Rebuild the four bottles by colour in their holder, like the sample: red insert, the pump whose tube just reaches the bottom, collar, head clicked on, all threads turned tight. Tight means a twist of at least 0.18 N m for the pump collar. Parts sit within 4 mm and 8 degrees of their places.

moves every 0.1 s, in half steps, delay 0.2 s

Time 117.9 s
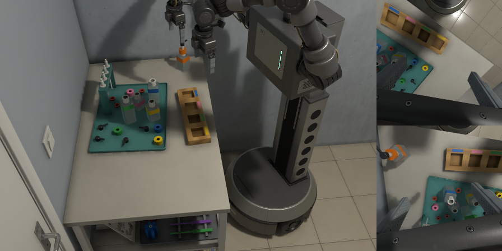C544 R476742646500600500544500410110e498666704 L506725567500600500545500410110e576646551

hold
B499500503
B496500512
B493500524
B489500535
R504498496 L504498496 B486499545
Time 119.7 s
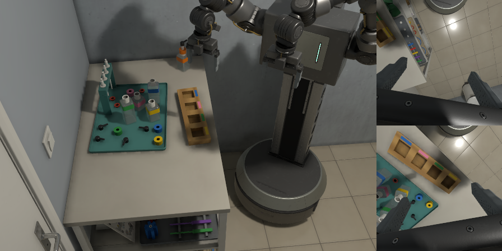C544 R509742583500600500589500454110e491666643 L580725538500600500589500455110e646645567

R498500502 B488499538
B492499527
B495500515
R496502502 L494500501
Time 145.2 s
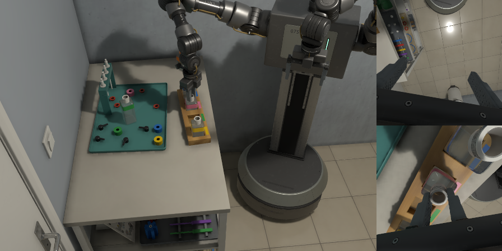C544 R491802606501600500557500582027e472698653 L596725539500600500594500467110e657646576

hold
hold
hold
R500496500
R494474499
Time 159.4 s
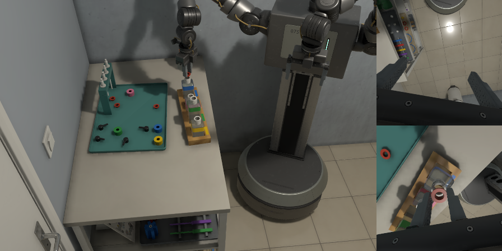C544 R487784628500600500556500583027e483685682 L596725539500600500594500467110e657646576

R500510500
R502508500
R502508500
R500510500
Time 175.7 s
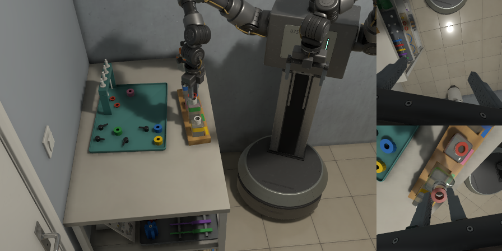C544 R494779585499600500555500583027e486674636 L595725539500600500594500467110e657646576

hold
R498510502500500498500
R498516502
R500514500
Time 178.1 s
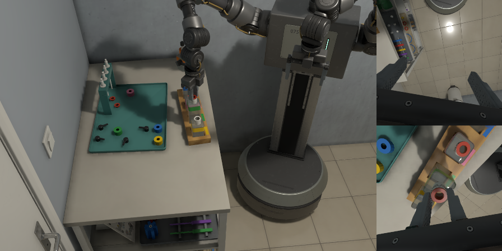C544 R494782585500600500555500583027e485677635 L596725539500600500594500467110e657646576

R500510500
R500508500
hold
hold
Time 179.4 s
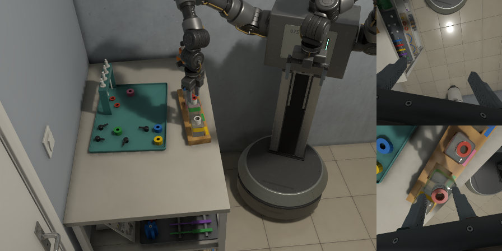C544 R494783585500600500555500583045e485676636 L596725538500600500594500467110e657646576

R433506525496482516500
R406528533498476520500
R388540539500474524500
R381544542499472526500
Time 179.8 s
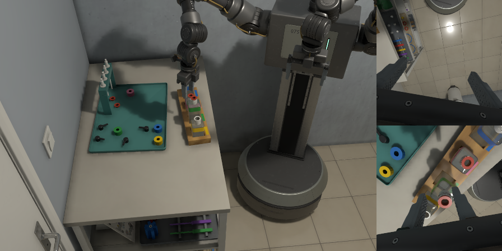C544 R483780589492600498546506588045e483677642 L596725539500600500594500467110e657646576

R381542542501470526500
R385540543503470528500
R383540543503472528500
R383540543505472529500
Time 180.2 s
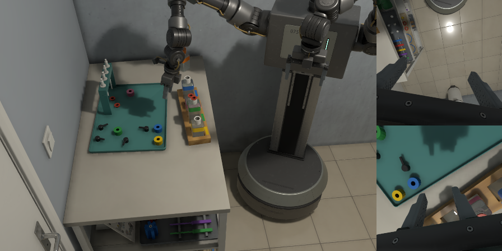C544 R457790597475597495524512596045e477686651 L596725539500600500594500467110e657646576

R383540543507472529500
R383540541507474529500
R383540541507474529500e483548524
R385538541509476529500
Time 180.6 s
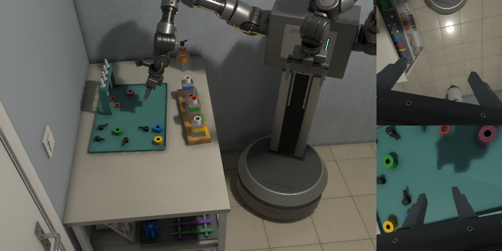C544 R432799607457590491501510600045e472697659 L596725539500600500594500467110e657646576

R390538539509478529500
R413540526508484521500
R443536510505492511500
R472522501
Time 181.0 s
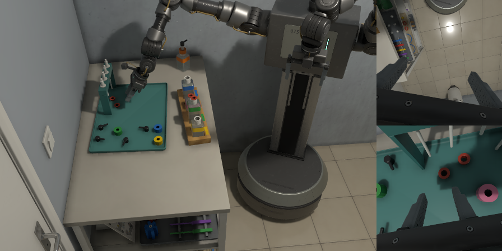C544 R410806614443582489484503599045e470705661 L596725539500600500594500467110e657646576

hold
R500498496498500502500
hold
R498502500
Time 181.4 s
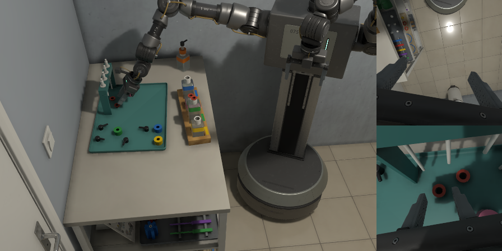C544 R402812616440579489481499598045e468711660 L595725538500600500594500467110e657646576

R488514497
R480528494
R477532494
R479526494
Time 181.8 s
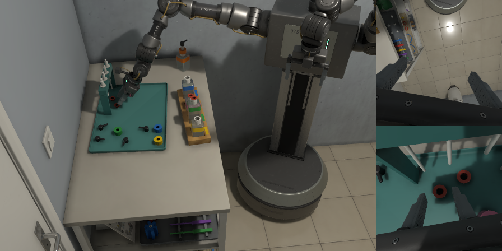C544 R401814615440579488481500598045e468714658 L596725539500600500594500467110e657646576

R488514497
hold
hold
hold
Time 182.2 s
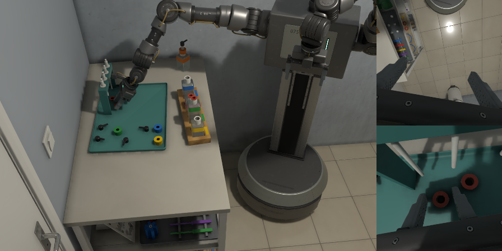C544 R397818614440579488481500598045e467717654 L596725538500600500594500467110e657646576

hold
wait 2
R502500502
hold
hold
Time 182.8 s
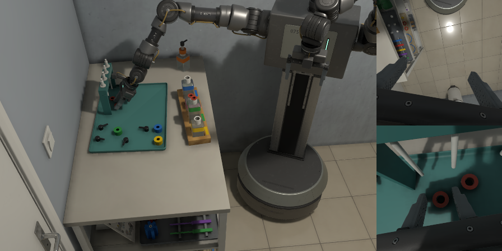C544 R397818614440579488481500598045e467717655 L596725538500600500594500467110e657646576

hold
R500500500500500500460
R500498500500500500460
R500498500500500500460
hold
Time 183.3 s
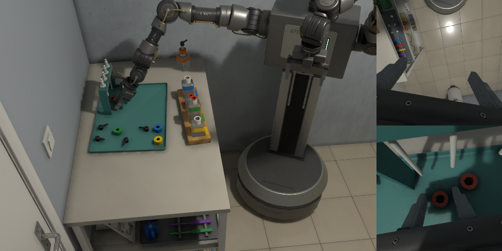C544 R397818614440579488481500598040e467717655 L596725539500600500594500467110e657646576

hold
hold
R504486500
R510460501500502500500
R530444505498512496500
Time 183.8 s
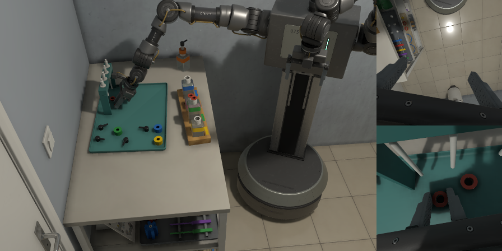C544 R397818614440579488481500598027e467716656 L596725539500600500594500467110e657646576

R565446513499526490500
R593454517499538486500e512448501
R609458519499548486500e514446485
R618458522499552488500e515446473
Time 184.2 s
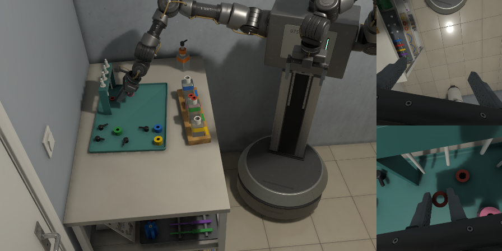C544 R407808616442582495493502600027e469707660 L596725539500600500594500467110e657646576

R620458524501552490500
R620456524503554492500
R618456524505554494500
R620456522506554497500e534430419
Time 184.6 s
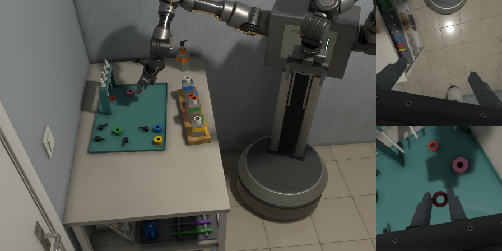C544 R429799620450586511526503596027e472698656 L596725538500600500594500467110e657646576

R620456522508554499500e543428414
R624454522508554503500e542442424
R624456524510554505500e541454432
R614458523511550507500
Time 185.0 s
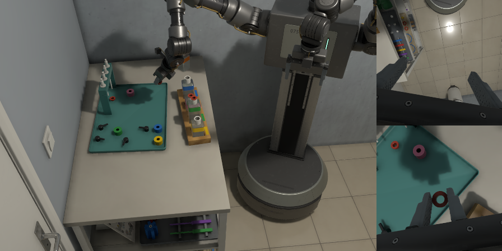C544 R455790625459585532561499579027e479684642 L596725539500600500594500467110e657645576

R601464520511544507500
R577484514507532507500
R545514509506520505500e499516466
R520524504e486528481
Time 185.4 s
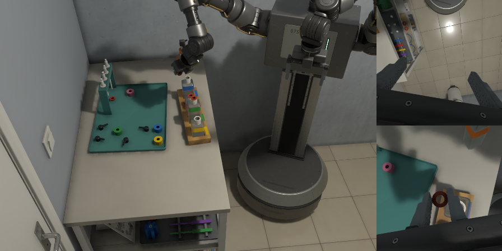C544 R481780631470580552587500550027e489675626 L596725539500600500594500467110e657646576

R506516501
hold
hold
R502498500
